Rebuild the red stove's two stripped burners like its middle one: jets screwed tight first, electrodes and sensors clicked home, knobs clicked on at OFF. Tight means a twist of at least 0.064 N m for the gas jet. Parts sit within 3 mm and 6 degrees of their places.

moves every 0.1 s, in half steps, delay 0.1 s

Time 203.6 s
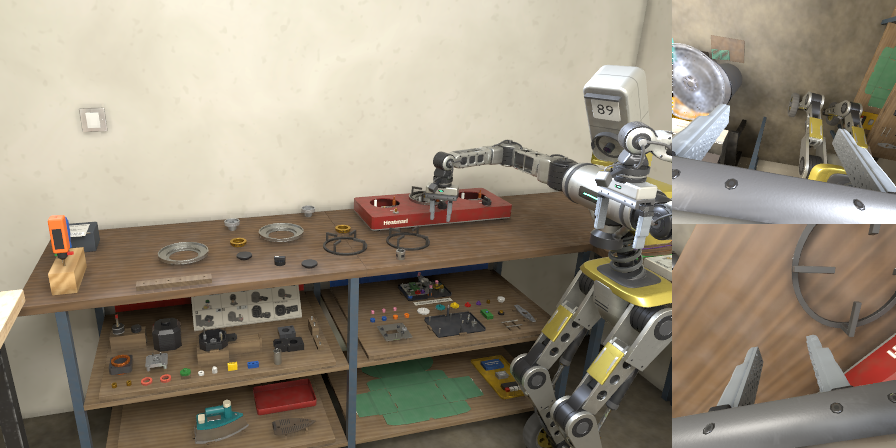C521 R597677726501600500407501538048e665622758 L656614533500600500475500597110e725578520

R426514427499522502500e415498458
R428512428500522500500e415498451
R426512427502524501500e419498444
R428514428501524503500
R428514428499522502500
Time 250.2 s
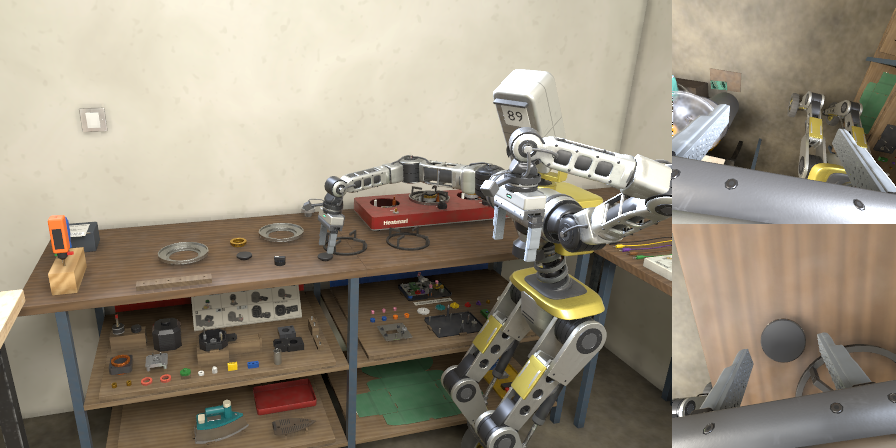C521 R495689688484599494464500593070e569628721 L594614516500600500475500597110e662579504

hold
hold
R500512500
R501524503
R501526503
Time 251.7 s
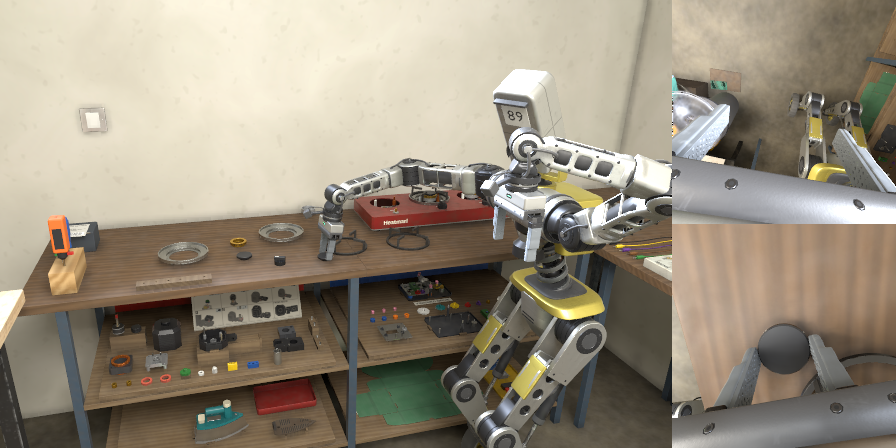C521 R495695688484599494464500593052e569630720 L594614516500600500475500597110e662579504

R500500500
hold
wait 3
R501474503
R504448505500502500500
R509430516499506502500
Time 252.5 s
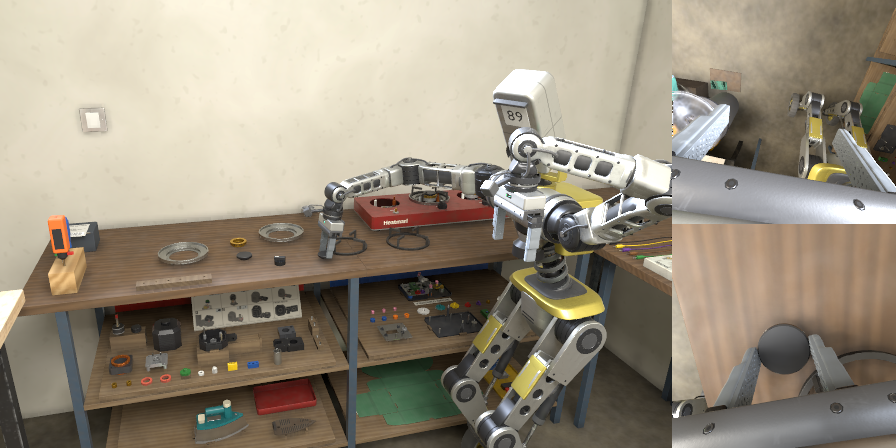C521 R495691688484599494464500593052e569629721 L594614516500600500475500597110e662579504

R518432530500510500500
R531448550500514500500
R543468568500520500500
R551480581500526500500
R557484586500526500500
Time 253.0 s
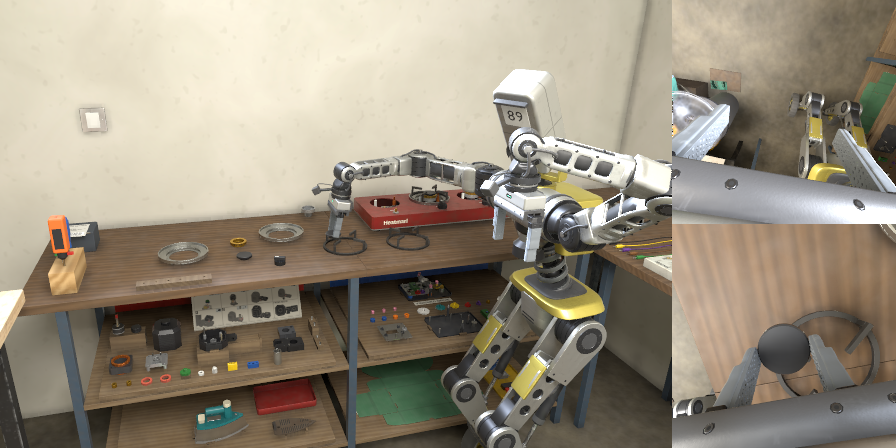C521 R503678701483598496477500597052e578625729 L594614516500600500475500597110e662579504

R562484586500526500500
R563484585500528500500
R563484585501528498500
R566486584501528498500
R567486583498528499500
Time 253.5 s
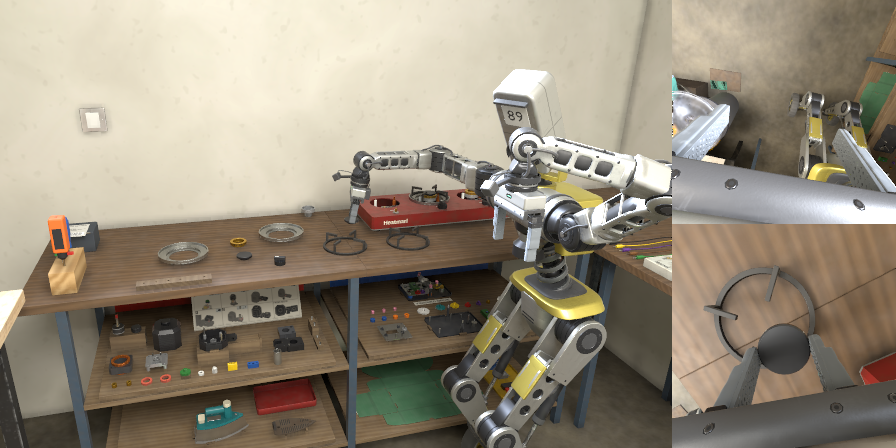C521 R520674725482598501503500600052e598623741 L594614516500600500474500597110e662579504

R569486579498526499500
R572484579500526500500e575506515 Le500500500
R572484579501528498500
R573486577500528500500
R574486576500528500500
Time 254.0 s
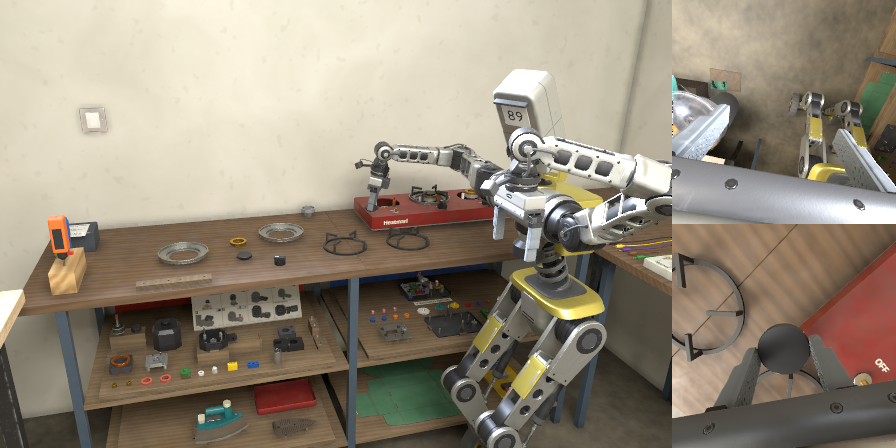C521 R539670746483598505529500596052e618624745 L594614516500600500474500597110e662579504

R577484572500528500500
R579486572501526498500e562506494
R580486570501526498500e561506493
R582484568500528500500e558506489
R583484567500528500500e554502489
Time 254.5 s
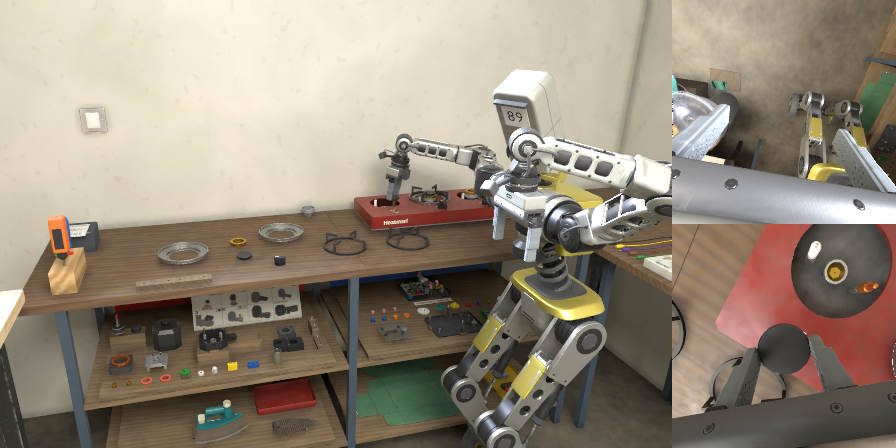C521 R561666766485598509552500585052e637624744 L594614516500600500475500597110e662579504

R584486565500528500500e550498488
R585486564501528498500e549500485
R586488562501528498500e545500485
R589492561500526500500e539502486
R590496560500526500500
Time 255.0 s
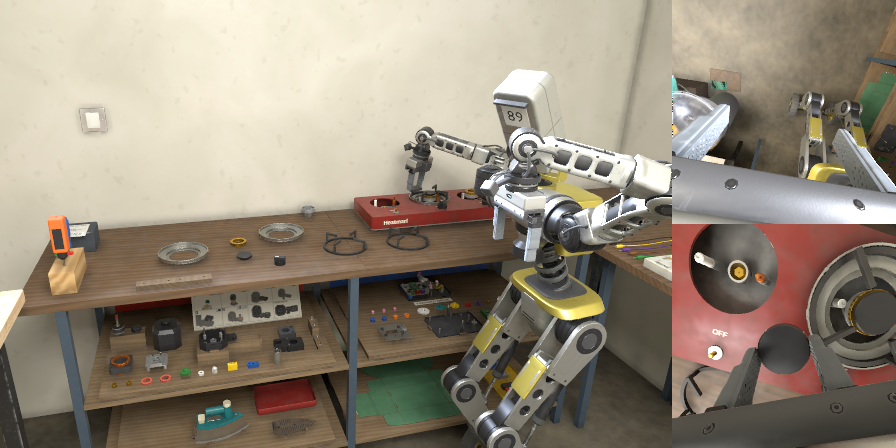C521 R584663783488598513573500568052e650625741 L594614516500600500475500597110e662579504

R590498557500528500500
R592498554501528498500
R593500552501528498500e527500485
R596500551500528500500e522500489
R595500549500528500500e520498489
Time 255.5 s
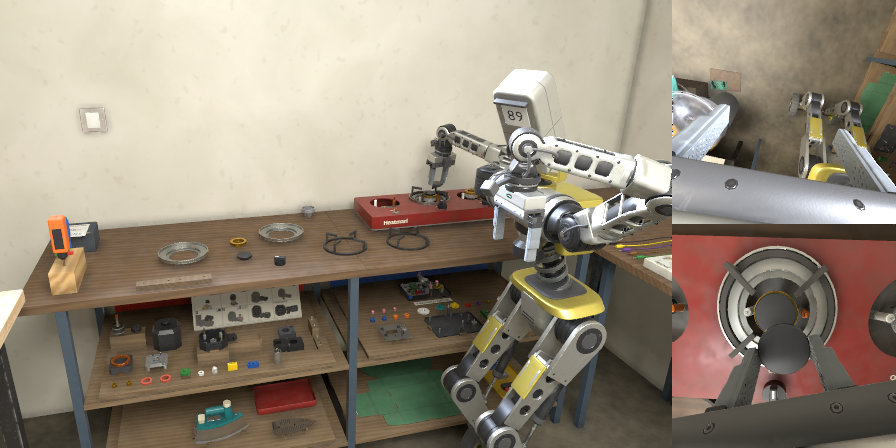C521 R610662798492599515588500547052e659624737 L594614516500600500475500597110e662579504

R596500547501528498500e516496491
R597506545501526498500
R596514544500526500500
R590522538502526501500
R582528532503524499500
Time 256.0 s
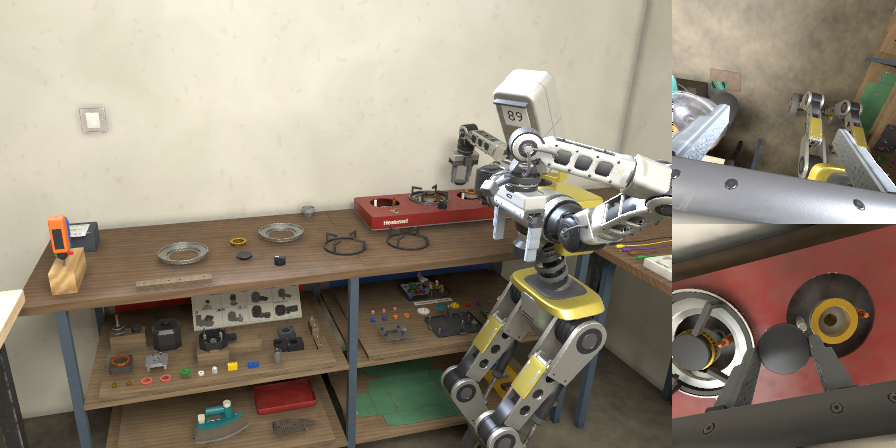C521 R636665811495599516597501523052e662623735 L594614516500600500475500597110e662579504

R565526525501518498500
R545518519500512500500
R523510509500506500500
hold
hold
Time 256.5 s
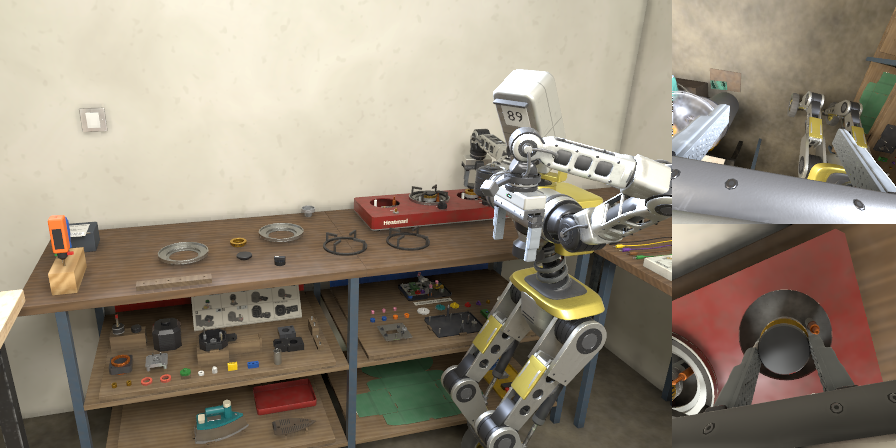C521 R649670816498598517599501511052e662624735 L594614516500600500475500597110e662579504

hold
R500508500
R500516500
R500522500501500498500
R498522499
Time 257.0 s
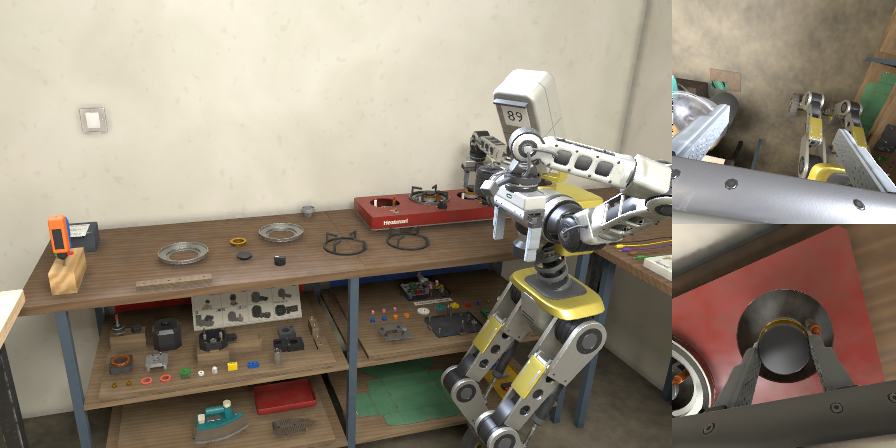C521 R649672816498598517599500511052e662625735 L594614516500600500475500597110e662579504

hold
R500502500
hold
hold
R500502500500500500513
hold
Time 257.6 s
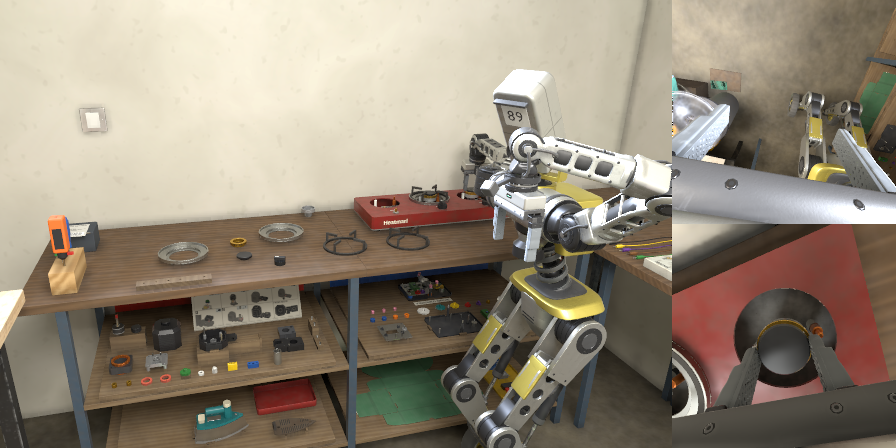C521 R649675816498598518599500511052e662626735 L594614516500600500475500597110e662579504

hold
hold
R500488500
R500470500
R500456500e495484504
